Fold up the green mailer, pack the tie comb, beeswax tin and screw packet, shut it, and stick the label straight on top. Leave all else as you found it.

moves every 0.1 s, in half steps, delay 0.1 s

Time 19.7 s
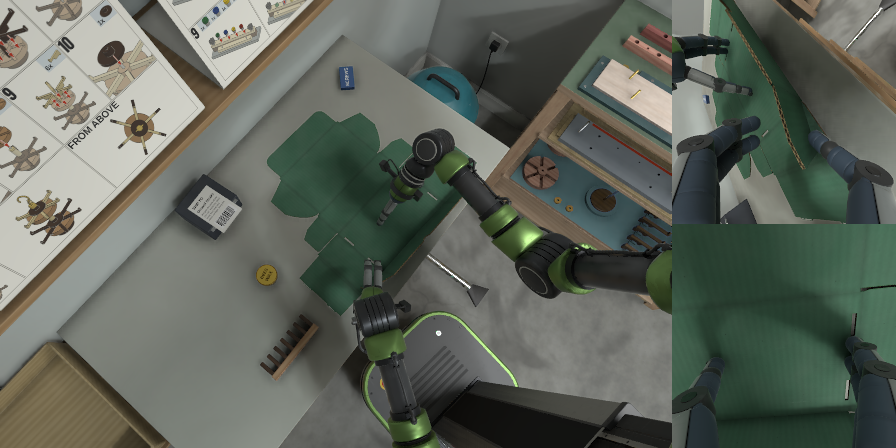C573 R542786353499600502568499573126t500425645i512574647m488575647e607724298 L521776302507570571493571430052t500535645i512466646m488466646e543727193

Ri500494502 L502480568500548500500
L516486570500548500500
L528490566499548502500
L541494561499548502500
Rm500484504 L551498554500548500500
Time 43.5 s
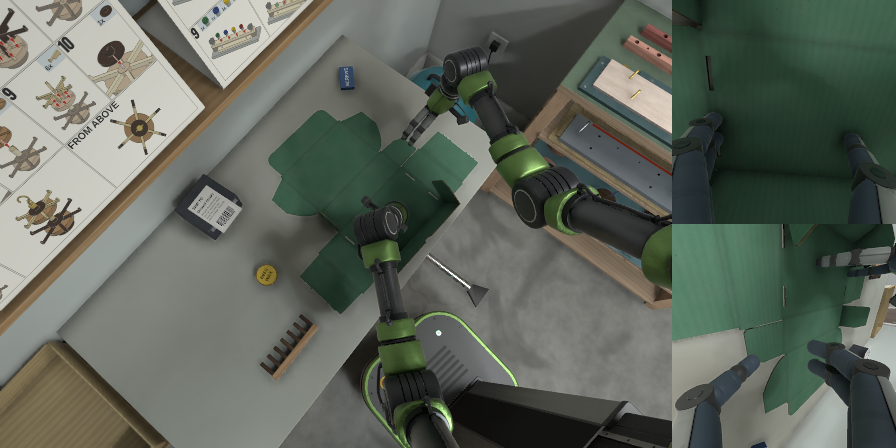C573 R552771394448574457454433441051t500465646i512533647m488533647e603710328 L533785332499600500569500573126t500576645i512426646m488425646e535723234

R498502504
hold
R500502500 Lt500493503
Lm500516505
Lt500492503
R500514500
R498534499 Li500514504m500517505
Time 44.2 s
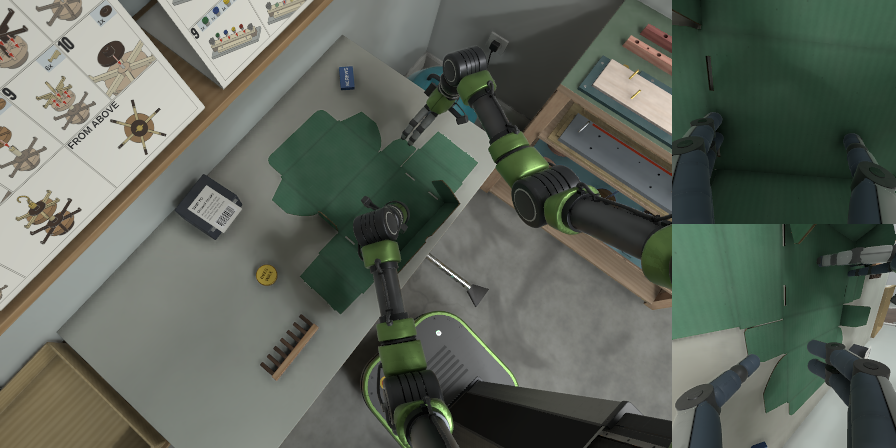C573 R552771394448574457454433441051t500465646i512533647m488533647e603710328 L533785332499600500569500573126t500575645i512425647m488425646e535723234

R498548499
R496550498
R495540496
R495528496
R494518493
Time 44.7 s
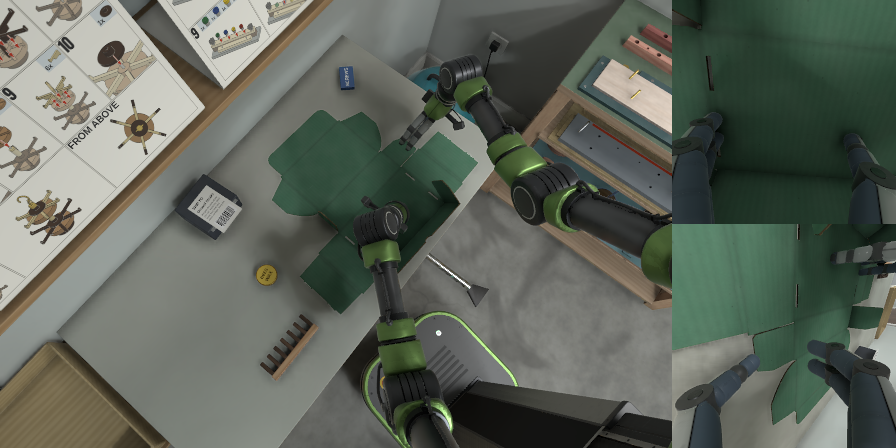C573 R551779394448574456454433441051t500465646i512533647m488533647e603709329 L533785332499600500569501573126t500576645i512426646m488426646e535723234

R491510490
R488506488 Lt500491503
R487502486 Lm500517505
R488500488
R489498489
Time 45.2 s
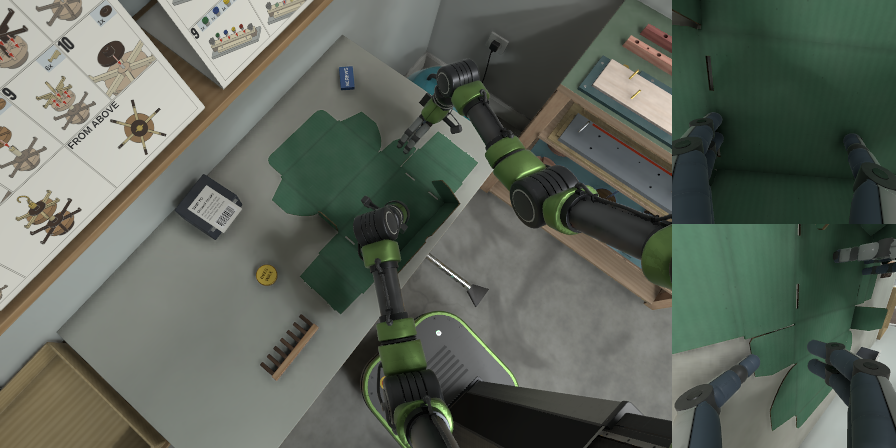C573 R550780393449574457454434441052t500464645i512533647m488533647e602710328 L533786332499600500569501573126t500576645i512426646m488425646e535723235

R491494492 Lm500518506
R492488492 Li500515505
R491480492t500504500 Lm500519506
R491472492t500506500
R488464488t500507500
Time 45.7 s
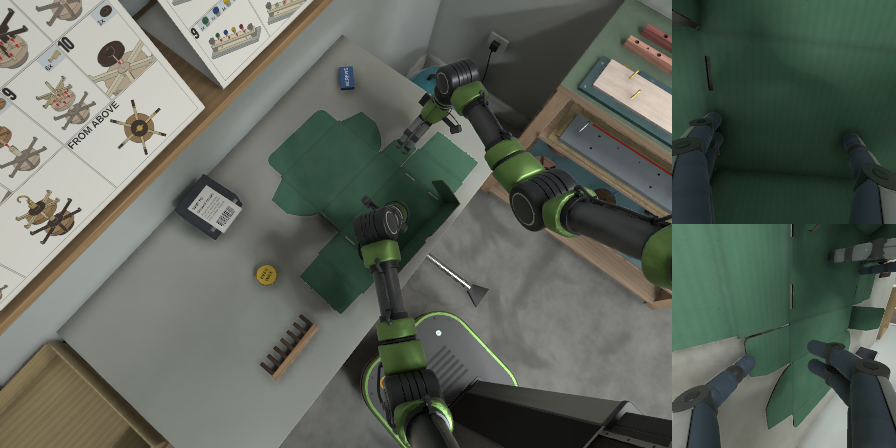C573 R549778392449575457454434441056t500460646i512533647m488533647e602711327 L533786332499600500569501573126t500575645i512425646m488425646e535723234

R485458483499498506500t500509500 Lt500491504
R480456474499498513500t500510499 Lm500520506
R475456466499498517500t500511499 Li500516505
R468462458500498520500t500512499
R460470451499498519500t500512499
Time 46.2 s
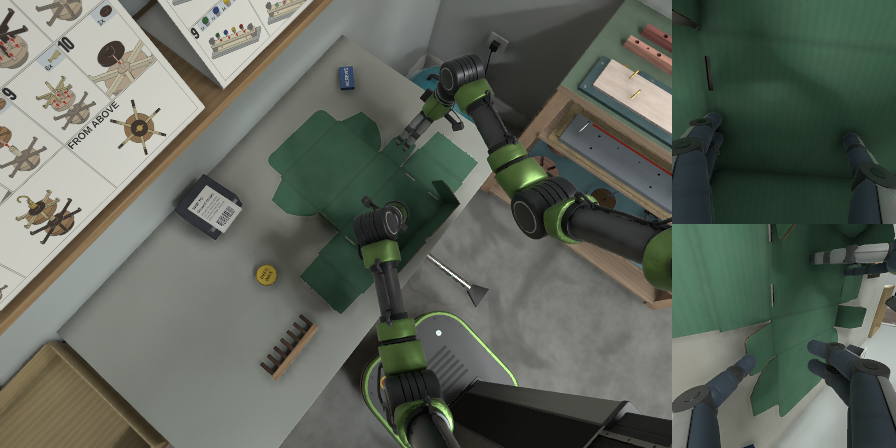C573 R548769390446573459457434439055t500461645i512533647m488533647e603713324 L533785332499600500569500573126t500575646i512425646m488425646e535723234

R452482443497496516500t500511499
R449492441 Lm500521506
R452500445t500496502 Li500516505
R453502452498500506500t500492502
R458506456t500492501
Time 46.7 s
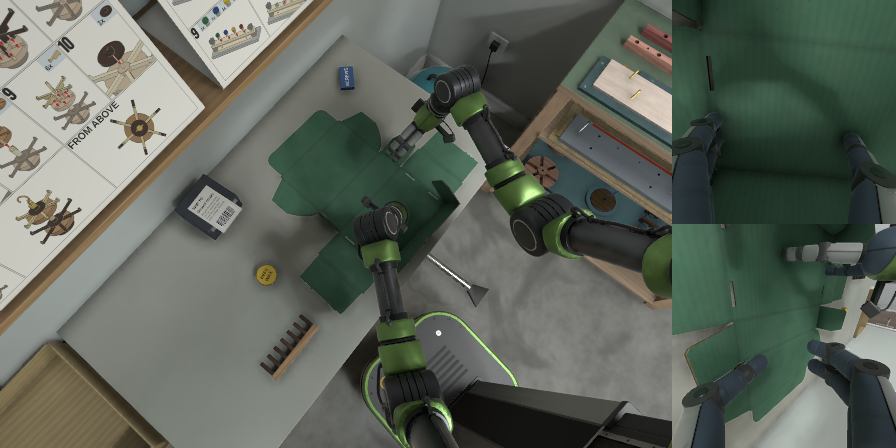C573 R539765380441569458463431438043t500473645i512533647m488533647e604717316 L533785332499600500569501573126t500576645i512426647m488426647e535723235

R460516457t500494501
R462524462
R467534466t500498500
R473540471
R479544478
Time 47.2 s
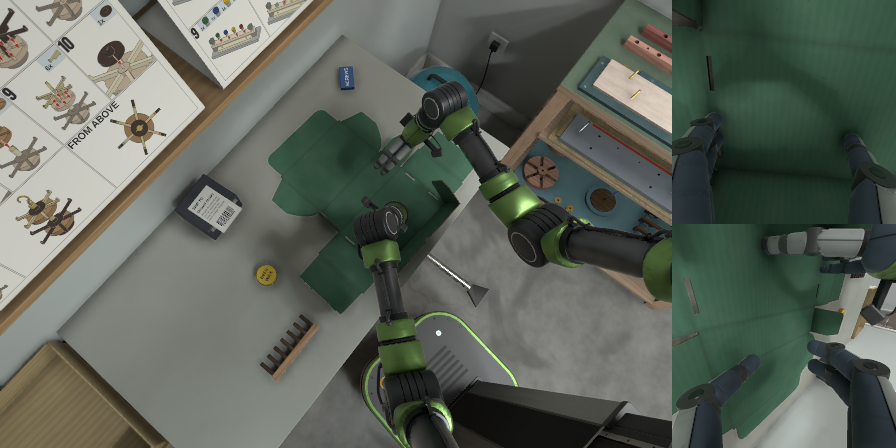C573 R532769372440568458463430439051t500465646i512533647m488533647e603719311 L533785332499600500569501573126t500576645i512426647m488426647e535723235

R483542484
R488542488 Lt500490504
R492532492
R495522496 Li500515505
R507494509 Lt500489504
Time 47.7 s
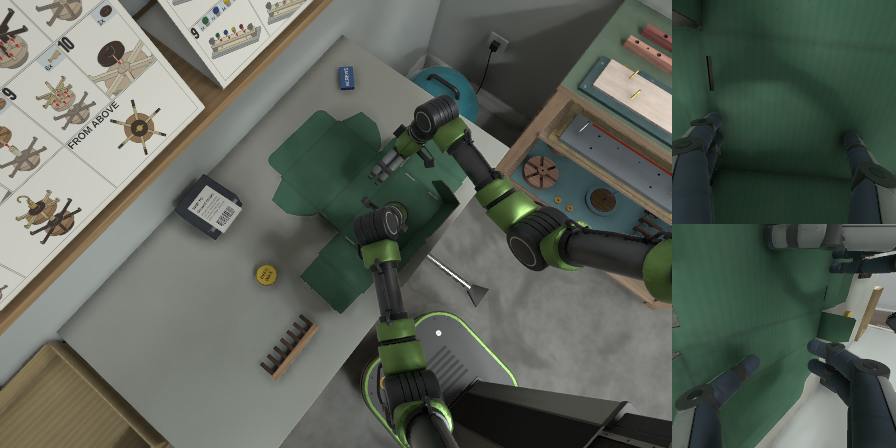C573 R529776369440568458464430439051t500465645i512533647m488533647e602720310 L533785332499600500569501573126t500576645i512426647m488426647e535723235

R522456525
R542428548
R559420566
R576432576498500499500
R590452580497500497500
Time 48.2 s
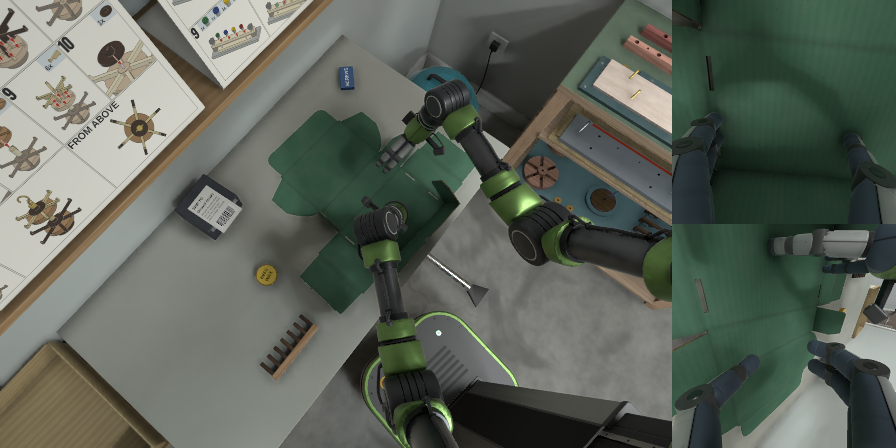C573 R535767376440568458463430439051t500465645i512533647m488533647e603719312 L533785332499600500569501573126t500575645i512426647m488426647e535723235

R605474571496502494500
R617492556496504490500 Lt500489503
R626506541495506487500
R633512530495508485500
R633514524494508484500 Lt500489504
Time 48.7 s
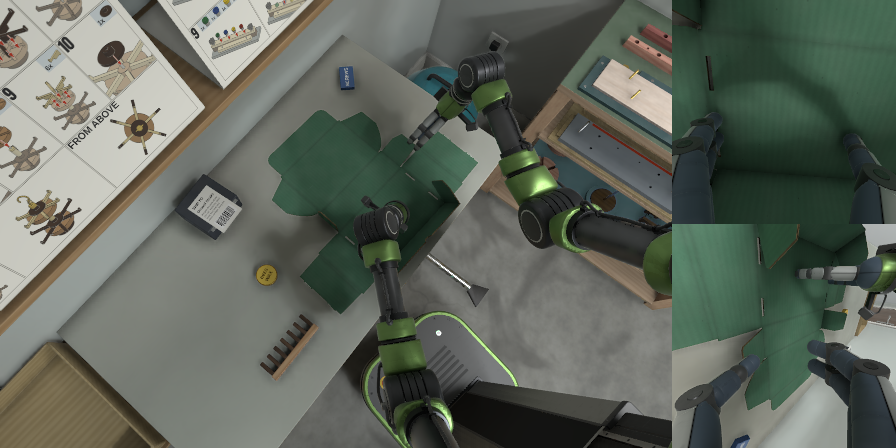C573 R556763387442570457459430441051t500465645i512533647m488533647e608717319 L533785332499600500569501573126t500575645i512426647m488426647e535723235

R633516524494508484500 Li500515504
R625524523493506486500
R611542521495506487500
R583546515496504490500 Lt500489505
R549536508 Lm500521505
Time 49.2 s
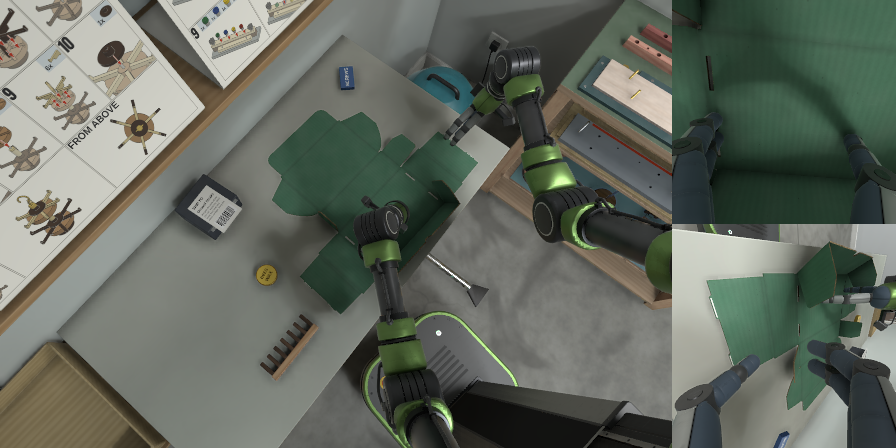C573 R580768392447573457450432446051t500465645i512533647m488533647e615717321 L533786332499600500569501573126t500575645i512426646m488426647e535723235

R522520505
hold
Li500514505
hold
hold
R457510504500496500500 Lt500488505m500520506
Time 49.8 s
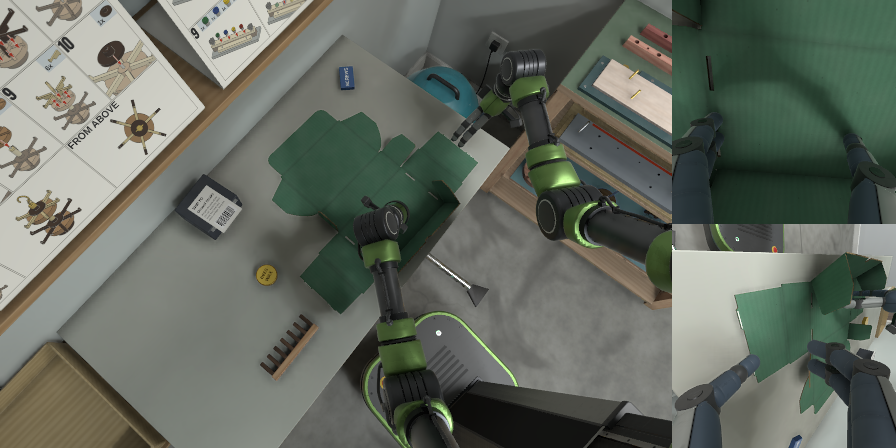C573 R584771392448574457448433447051t500465645i512533647m488533647e616716322 L533785332499600500569501573126t500575646i512426647m488426646e535723234

R416516508501492503500 Lt500488504
R378522511503490503500
R362524513503490503500
R356526513505492504500 Lt500489504m500520506
R362526509507494505500
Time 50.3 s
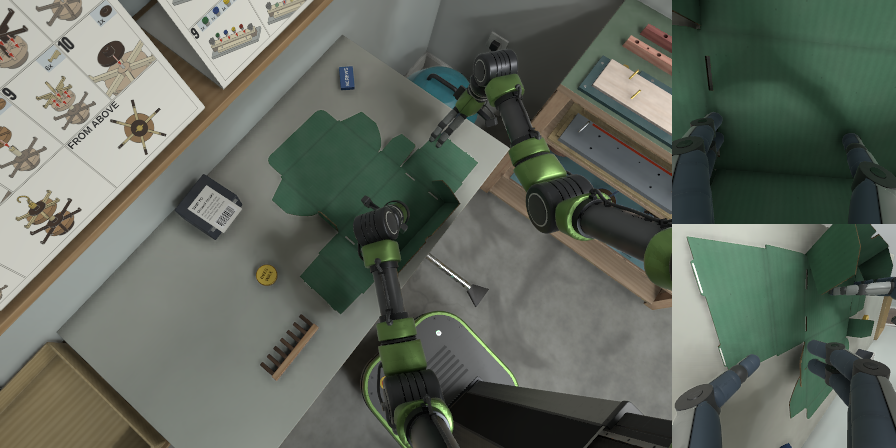C573 R568774394449574455452433444051t500465645i512533647m488533647e611714326 L533785332499600500569500573126t500575646i512426647m488426646e535723235

R393528500
R431528493 Li500514504
R455522483 Lt500489504
R467512475
R472488475
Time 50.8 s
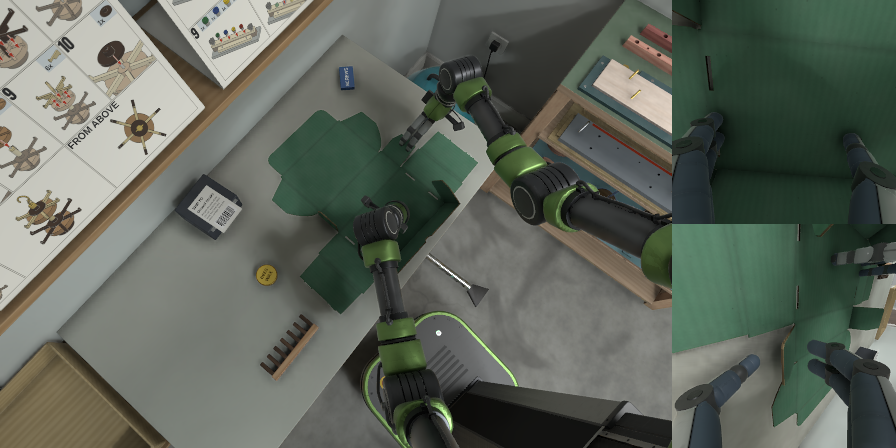C573 R551779393449574456454433441051t500465645i512533647m488533647e602709329 L533785332499600500569501573126t500575646i512426647m488426647e535723235

R479468478
R484454482501500503500
R488452482501498507500
R485454479503498514500
R483456473504498517500
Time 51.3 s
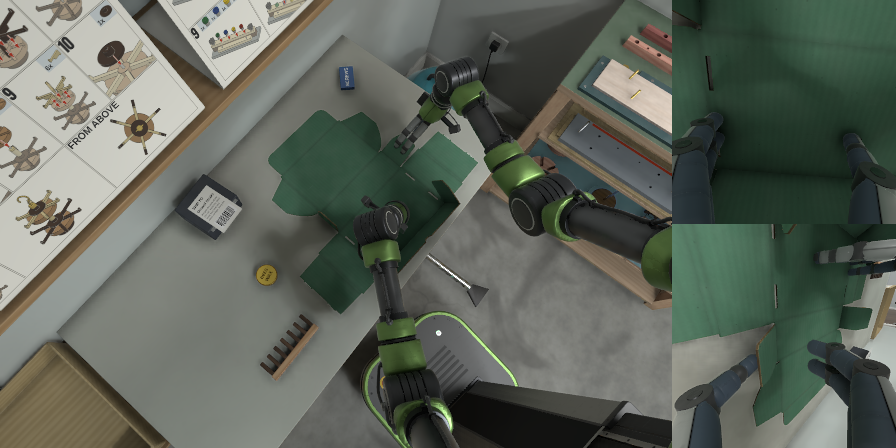C573 R547773389448573457456433441051t500465645i512533647m488533647e602712325 L533785332499600500569501573126t500575646i512426647m488426647e535723235

R477458468503498519500 Li500513504
R473464462502498516500 Lt500490504m500519506
R466472457
R460480455t500501500
R457492453
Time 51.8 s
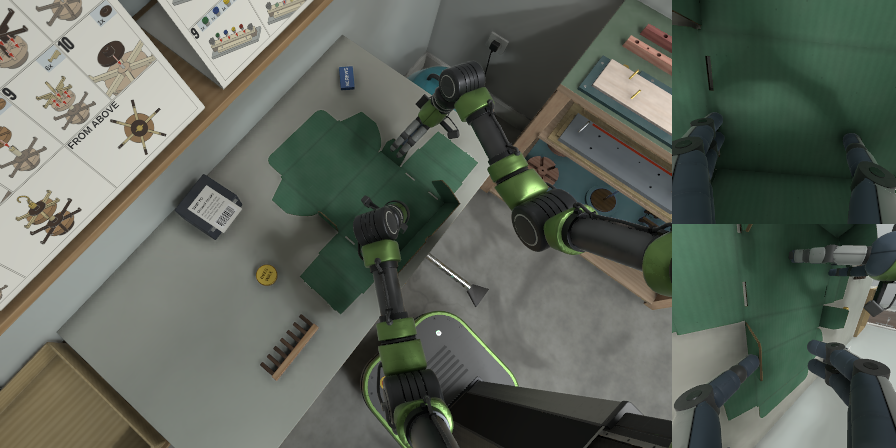C573 R542766383441569457463430439052t500464645i512533647m488533647e604716318 L533785332499600500569501573126t500575646i512427647m488426647e535723235

R454502454 Lt500490503
R458514456 Lm500519505
R459522459
R464530463 Li500512504
R468538467t500501500
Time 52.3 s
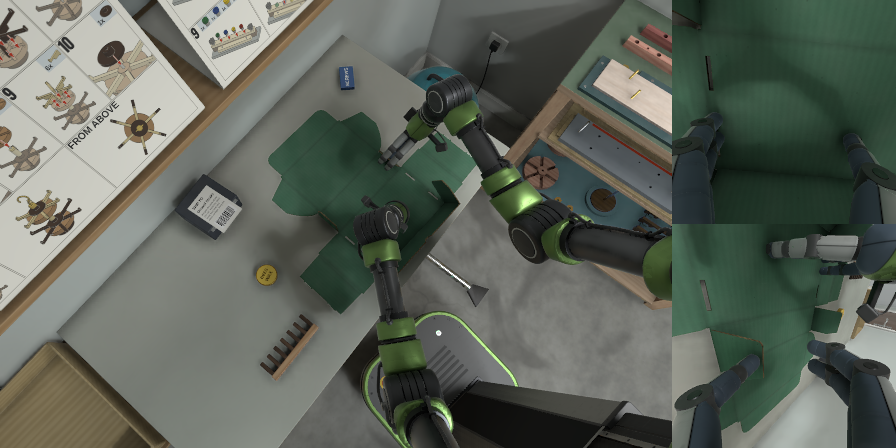C573 R534767374441568457463430439051t500465645i512533647m488533647e603719313 L533785332499600500569501573126t500575645i512427647m488426647e535723235

R476544475 Lt500490504
R482546481t500501500
R486544487
R489538491 Lm500518505
R494528493
